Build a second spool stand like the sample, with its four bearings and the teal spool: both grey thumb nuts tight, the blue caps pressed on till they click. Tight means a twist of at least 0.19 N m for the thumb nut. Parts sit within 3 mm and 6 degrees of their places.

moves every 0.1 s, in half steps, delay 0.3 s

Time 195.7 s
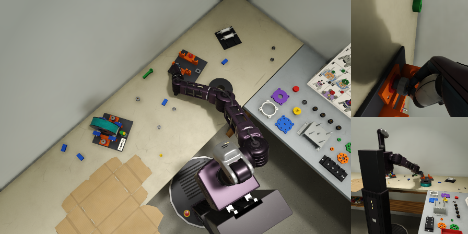C573 R504819423552562559425500566000t508546597i516535600m505538552r492536547l482535543e556770353

Rt501474507i498524505m500499506r500499505l501498506
Rt500473506i498527505m500499507r500499504l500499504
Rt501477505i498525505m500500506
Rt503489501i499510501r500500502l500500501
Rt503496501r500500502l500500501
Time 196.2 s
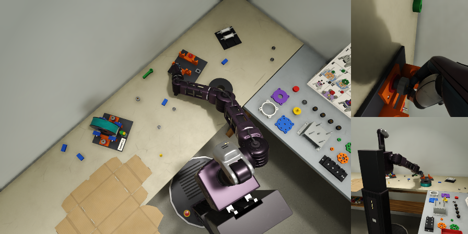C573 R504819423552562559425500566000t507540599i516539601m505537556r492535550l482534545e557770353

Ri499504500
Ri498505500l500500501
Rt501500500r500500501l500500501
Ri497506501
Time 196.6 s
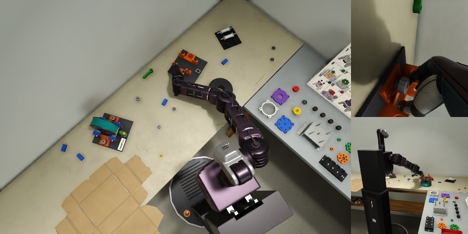C573 R504819422552562560424500565017t510518604i514559605m505537562r492535553l482533548e557770353

Rt501500500r500499501
Ri498507501l501500501
R499496502
hold
R497488501i498507500
R492474497i498508500
R492470494502500501500
hold
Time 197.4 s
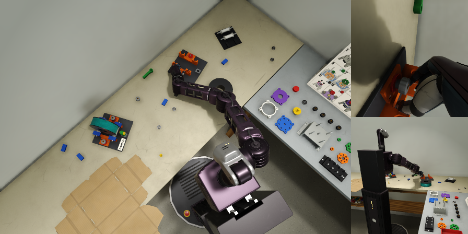C573 R504819422551562559424500565018t512517604i513559605m505537562r492534555l482533550e557770353

R497492501
Ri499506500
hold
R497494501500498500500
